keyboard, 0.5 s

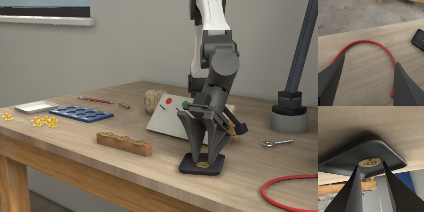R 90 343 952, -36 78 -51, 80 -2 -60, 36. L 315 245 796, -85 48 -22, -28 -5 96, 75. Camera 361, 0 23 97, 100 2 0

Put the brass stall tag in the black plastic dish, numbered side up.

R> r12 w10 i3 z9
